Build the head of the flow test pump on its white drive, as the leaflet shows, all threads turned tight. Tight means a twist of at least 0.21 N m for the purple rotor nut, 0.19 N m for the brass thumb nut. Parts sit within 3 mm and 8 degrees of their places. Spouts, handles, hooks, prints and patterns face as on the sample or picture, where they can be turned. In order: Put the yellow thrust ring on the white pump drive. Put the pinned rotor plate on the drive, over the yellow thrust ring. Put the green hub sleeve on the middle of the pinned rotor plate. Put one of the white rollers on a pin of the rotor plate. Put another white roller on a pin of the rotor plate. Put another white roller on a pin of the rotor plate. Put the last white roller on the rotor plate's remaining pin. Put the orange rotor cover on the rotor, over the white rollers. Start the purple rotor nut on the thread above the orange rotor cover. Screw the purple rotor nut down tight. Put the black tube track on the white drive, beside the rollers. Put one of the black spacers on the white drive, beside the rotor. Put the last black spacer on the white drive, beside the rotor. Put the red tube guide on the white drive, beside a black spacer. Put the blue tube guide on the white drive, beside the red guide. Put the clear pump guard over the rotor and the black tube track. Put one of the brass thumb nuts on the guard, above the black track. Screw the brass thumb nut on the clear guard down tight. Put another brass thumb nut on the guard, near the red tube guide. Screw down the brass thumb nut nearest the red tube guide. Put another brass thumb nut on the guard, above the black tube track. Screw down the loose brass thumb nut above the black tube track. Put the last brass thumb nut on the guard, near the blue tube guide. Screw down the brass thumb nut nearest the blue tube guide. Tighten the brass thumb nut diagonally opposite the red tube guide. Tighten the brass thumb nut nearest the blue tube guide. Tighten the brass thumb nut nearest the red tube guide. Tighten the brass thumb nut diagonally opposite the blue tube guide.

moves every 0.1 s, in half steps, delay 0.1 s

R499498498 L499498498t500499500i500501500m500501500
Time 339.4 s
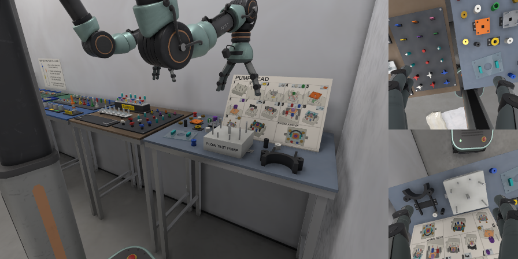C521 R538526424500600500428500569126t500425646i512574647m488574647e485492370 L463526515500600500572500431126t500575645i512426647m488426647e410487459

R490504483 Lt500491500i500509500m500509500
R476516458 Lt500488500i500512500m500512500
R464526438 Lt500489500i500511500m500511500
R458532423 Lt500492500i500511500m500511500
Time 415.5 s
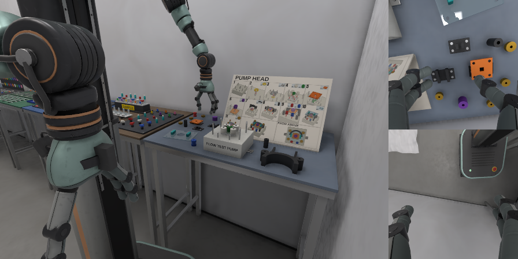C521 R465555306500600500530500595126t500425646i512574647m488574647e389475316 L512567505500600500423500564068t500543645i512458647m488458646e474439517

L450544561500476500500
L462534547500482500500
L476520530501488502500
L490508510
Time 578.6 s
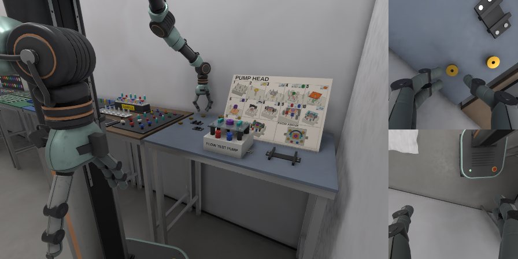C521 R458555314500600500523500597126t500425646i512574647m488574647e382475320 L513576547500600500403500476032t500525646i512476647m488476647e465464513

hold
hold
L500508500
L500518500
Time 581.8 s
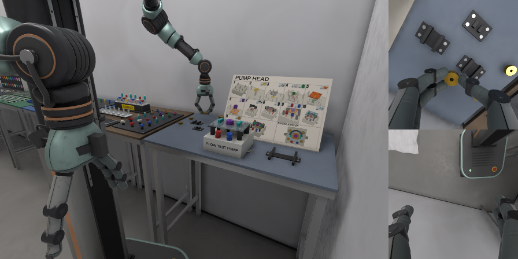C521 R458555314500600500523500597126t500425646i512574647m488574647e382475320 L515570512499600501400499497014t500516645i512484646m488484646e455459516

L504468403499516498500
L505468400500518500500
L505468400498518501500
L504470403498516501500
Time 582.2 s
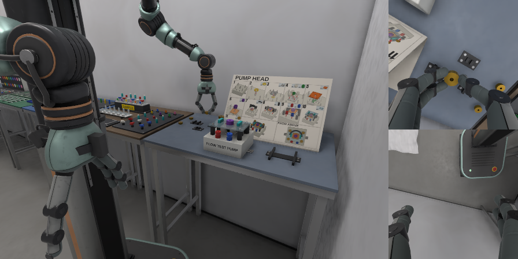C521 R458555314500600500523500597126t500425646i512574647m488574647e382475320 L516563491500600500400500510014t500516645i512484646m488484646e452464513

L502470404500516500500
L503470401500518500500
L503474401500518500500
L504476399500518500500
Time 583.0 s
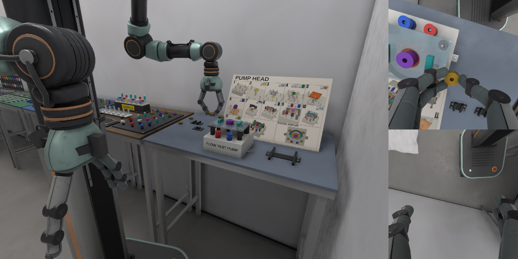C521 R458555314500600500523500597126t500425646i512574647m488574647e382475320 L518553449500600500406500535014t500516645i512484646m488484646e443490473

L504506442500510500500
L500522472
L499520491500502500500
hold
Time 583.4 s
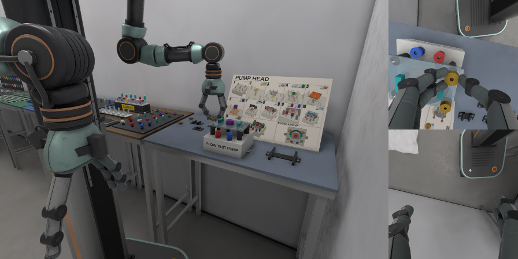C521 R458555314500600500523500597126t500425646i512574647m488574647e382475320 L519556440500600500408500540014t500516645i512484646m488484646e442493460

hold
L499500503
hold
hold
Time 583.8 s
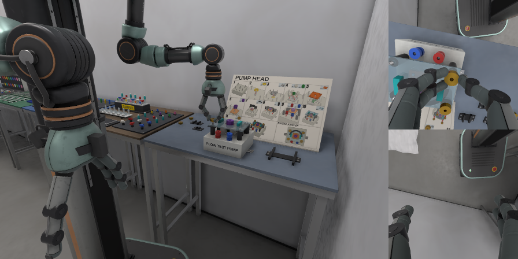C521 R458555314500600500523500597126t500425646i512574647m488574647e382475320 L519556440500600500408500540014t500516645i512484646m488484646e442493461

hold
L499500503
hold
hold
L500500500
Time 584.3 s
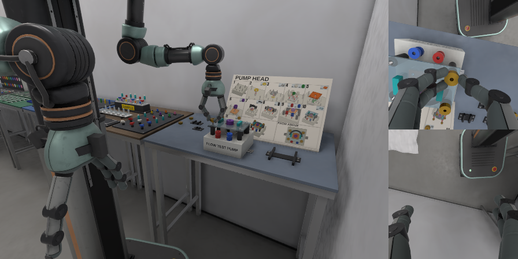C521 R458555314500600500523500597126t500425646i512574647m488574647e382475320 L519557441500600500408500540014t500516645i512484646m488484646e442493461

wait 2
L500500500
L500502500
L500504500
L500504500
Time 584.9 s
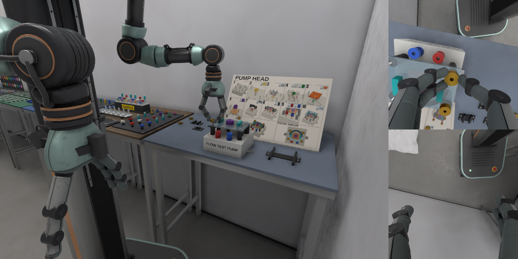C521 R458555314500600500523500597126t500425646i512574647m488574647e382475320 L519557440500600500408500540014t500516645i512484646m488484646e442493461

L500506500
hold
L500502500
hold
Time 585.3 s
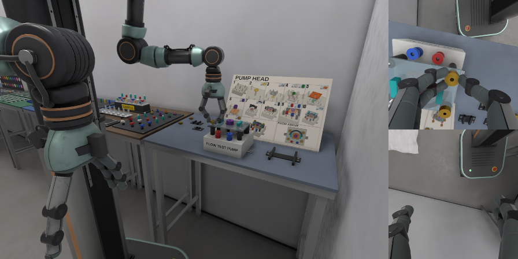C521 R458555314500600500523500597126t500425646i512574647m488574647e382475320 L519558440500600500408500540014t500516645i512485646m488485646e443493460

hold
L501500502500544500500
L501500502500586500500
L501500502500604500500t500489496i500509497m500508497
L501500502500604500500
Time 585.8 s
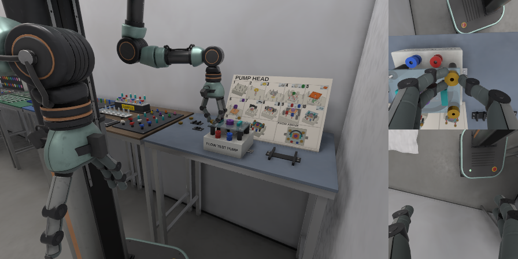C521 R458555314500600500523500597126t500425646i512574647m488574647e382475320 L519558441500600500431500573014t500516645i512485646m488485646e442493461

L501500502500606500500
L501500502500604500500
L502500499500602500500
L502500499500606500500t500492497i500506498m500506498
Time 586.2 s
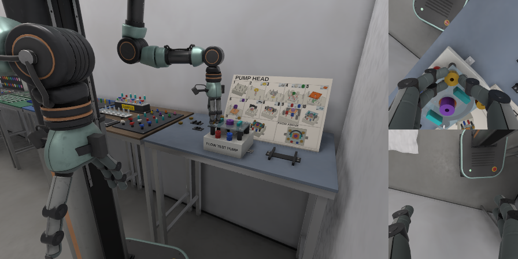C521 R458555314500600500523500597126t500425646i512574647m488574647e382475320 L519558441500600500502500600014t500516645i512485646m488485646e443493461

L502500499500606500500t500497499i500502499m500502499
L500500500500592500500t500501500i500499500m500499500
L500500500500514500500t500502500i500498500m500498500
L500500500500434500500t500503500i500497500m500497500
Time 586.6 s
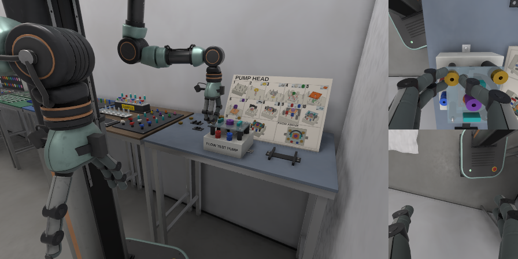C521 R458555314500600500523500597126t500425646i512574647m488574647e382475320 L519558441500600500563500578016t500517645i512484646m488484646e443493461

L498500501500398500500t500504500i500496500m500496500
L498500501500388500500m500497500
L498500501500390500500i500498500
L497498499500388500500t500501500m500499500
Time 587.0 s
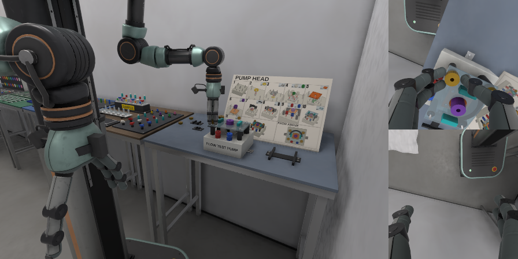C521 R458555314500600500523500597126t500425646i512574647m488574647e382475320 L519558441500600500493500600024t500521645i512480646m488480646e443493461

L497498499500390500500t500501500i500499500
L497500499500390500500t500496500i500504500m500503500
L498500501500388500500t500495500m500504500
L500498500500404500500i500504500m500504500
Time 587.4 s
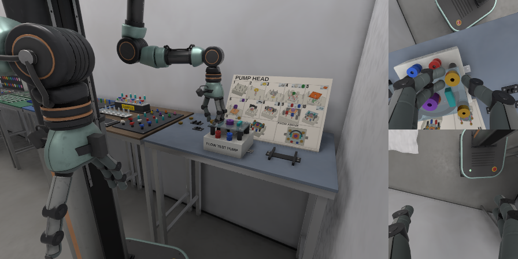C521 R458555314500600500523500597126t500425646i512574647m488574647e382475320 L519558440500600500421500562022t500520645i512481646m488481646e442493460

L500498500500482500500t500499500i500501500m500499500
L501500502500564500500t500490496i500507498m500506498
L501500502500604500500t500483492i500513495m500512495
L501498502500610500500t500486494i500511496m500510497
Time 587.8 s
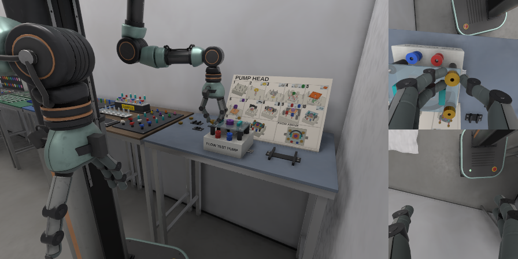C521 R458555314500600500523500597126t500425646i512574647m488574647e382475320 L519558440500600500424500565015t500516645i512484646m488484646e442493461

L503498501500612500500t500485494i500511496m500510497
L503498501500612500500m500510496
L502498499500614500500t500485494i500511496m500511496
L502498499500614500500t500488495i500509497m500509497
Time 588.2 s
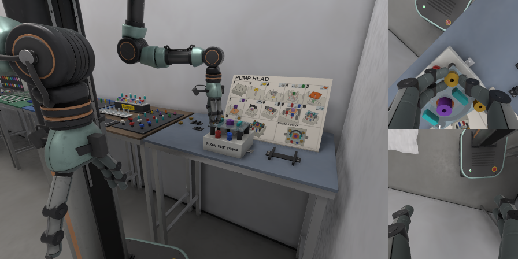C521 R458555314500600500523500597126t500425646i512574647m488574647e382475320 L519558441500600500497500600013t500515645i512485646m488485646e443493461

L502498499500610500500t500496498i500503499m500503499
L502498499500596500500t500501500i500499500m500499500
L500498500500522500500t500502500i500498500m500498500
L500498500500436500500t500503500i500497500m500497500
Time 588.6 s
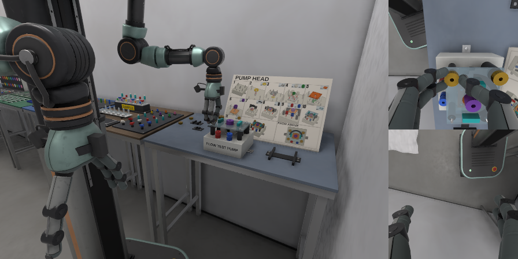C521 R458555314500600500523500597126t500425646i512574647m488574647e382475320 L519558441500600500563500578016t500517645i512484646m488483646e443493461

L498498501500396500500i500497500m500497500
L498500501500388500500m500498500
L497500499500388500500
L497500499500390500500t500501500i500499500
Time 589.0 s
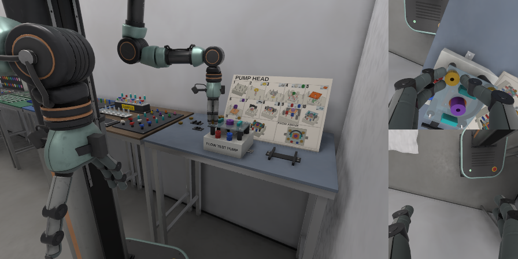C521 R458555314500600500523500597126t500425646i512574647m488574647e382475320 L519558441500600500493500600022t500520645i512481646m488481646e443493461

L496500500500390500500t500502500i500498500m500499500
L496500500500390500500t500497501i500503501m500503501
L497498499500386500500
L500498500500404500500t500496500i500505500m500504500
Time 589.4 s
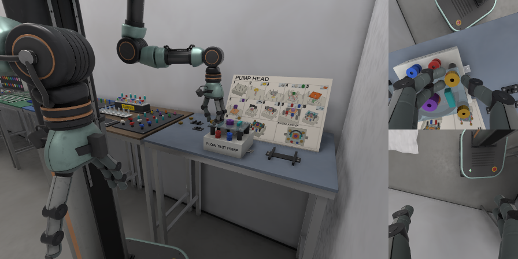C521 R458555314500600500523500597126t500425646i512574647m488574647e382475320 L519558440500600500422500562021t500519645i512481647m488481646e442493460

L500498500500482500500t500497499i500503499
L501500502500564500500t500490496i500508497m500508497
L501500502500604500500t500483493i500513495m500512496
L501498502500612500500t500483492m500512495
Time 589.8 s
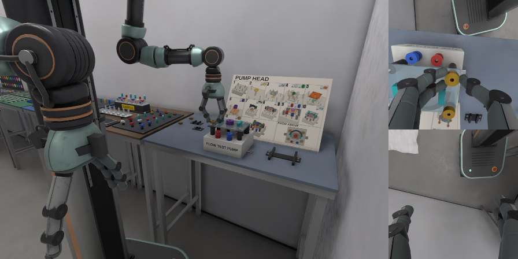C521 R458555314500600500523500597126t500425646i512574647m488574647e382475320 L519558440500600501424500566015t500516645i512484646m488484646e442493460

L503498501500610500500t500488495i500508497m500508497
L503498501500612500500t500490496m500507498
L502498499500612500500i500507498
L502498499500614500500t500492497i500506498m500506498
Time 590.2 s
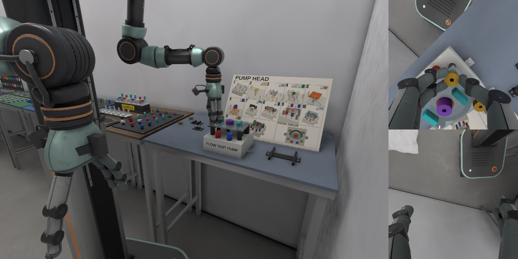C521 R458555314500600500523500597126t500425646i512574647m488574647e382475320 L519558441500600500497500600014t500516645i512485646m488485646e443493461

L502498499500612500500t500497499i500502499m500502499
L502498499500594500500t500501500i500499500m500499500
L500500500500520500500t500502500i500498500m500498500
L498500501500438500500t500503500i500497500m500497500
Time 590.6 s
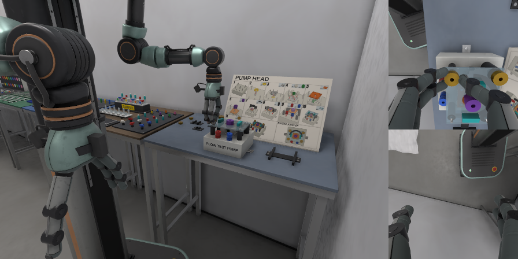C521 R458555314500600500523500597126t500425646i512574647m488574647e382475320 L519558441500600500562500578017t500517645i512484646m488483646e443493461

L498500501500396500500t500503500i500497500m500497500
L498498501500390500500i500497500
L497498499500388500500
L497500499500388500500t500502500m500499500
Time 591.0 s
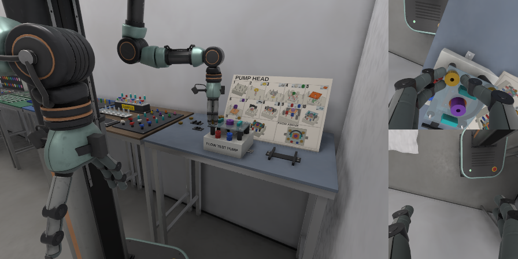C521 R458555314500600500523500597126t500425646i512574647m488574647e382475320 L519558441500600500494500600023t500520645i512480646m488480646e443493461

L497500499500388500500i500499500m500499500
L498500501500390500500t500496500i500504500m500504500
L498498501500390500500
L499498498500402500500i500505500m500505500
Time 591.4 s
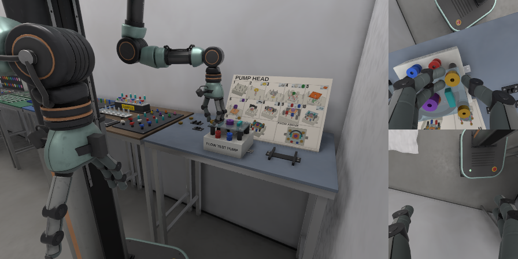C521 R458555314500600500523500597126t500425646i512574647m488574647e382475320 L519558440500600501422500563021t500520645i512481646m488481646e442493460

L500500500500480500500t500498499i500502499m500502499
L501500502500564500500t500488495i500509497m500509497
L501500502500602500500t500479490i500515494m500515494
L501498502498610501500t500477489i500517493m500516493
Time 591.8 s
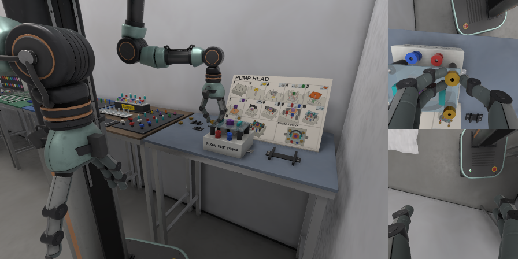C521 R458555314500600500523500597126t500425646i512574647m488574647e382475320 L519558440500600501424500565014t500516644i512484646m488485646e442493460

L501498502498612501500m500516493
L502498499500612500500m500515494
L502498499502612499500t500481491i500515494
L502498499500608500500t500486494i500511496m500511496
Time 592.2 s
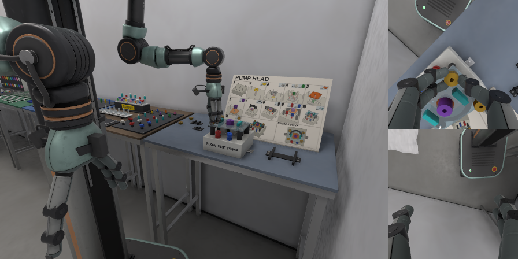C521 R458555314500600500523500597126t500425646i512574647m488574647e382475320 L519559441500600500498500600013t500515644i512485646m488486646e443493461

L500498500500590500500t500495498i500504499m500504499
L500498500500566500500t500501500i500499500m500499500
L500498500500538500500t500502500i500498500m500498500
Lt500502500i500497500m500497500
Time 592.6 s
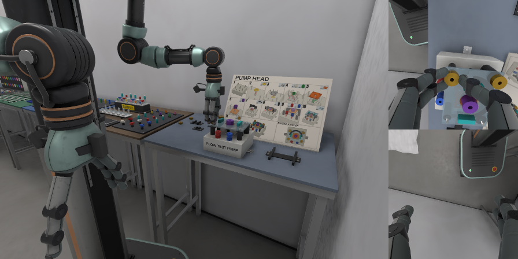C521 R458555314500600500523500597126t500425646i512574647m488574647e382475320 L519558441500600500554500584016t500517645i512483646m488484646e443493461

Lt500502500m500497500
hold
L500500500500494500500
L498500501500458500500
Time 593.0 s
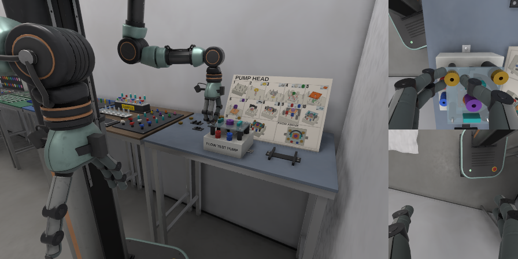C521 R458555314500600500523500597126t500425646i512574647m488574647e382475320 L519558441500600500556500583021t500519645i512481646m488481646e443493461

L498498501500420500500
L498498501500402500500t500501500i500499500m500499500
L498498501500398500500t500502500i500498500m500498500
L497500499500398500500
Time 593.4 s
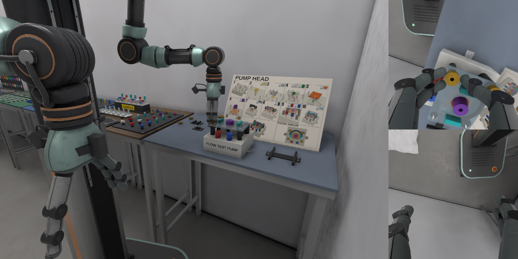C521 R458555314500600500523500597126t500425646i512574647m488574647e382475320 L519558441500600500501500600022t500520645i512481646m488481646e443493461

L497500499500398500500
L497500499500398500500t500501500
L498498501500400500500t500497501i500503501m500503501
L498498501500398500500i500504501m500504501
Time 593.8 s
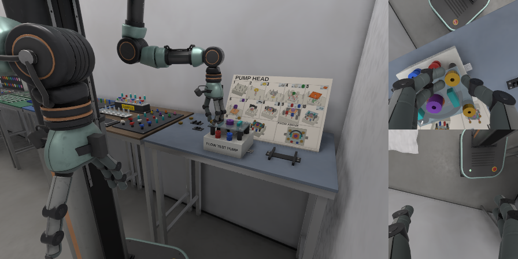C521 R458555314500600500523500597126t500425646i512574647m488574647e382475320 L519558440500600500432500574025t500522645i512479646m488479646e443493460

L498500501500412500500t500496500i500505500m500504500
L500500500500486500500i500503499
L500500500500566500500t500490496i500508497m500508497
L501498502500604500500t500485494i500512496m500512496
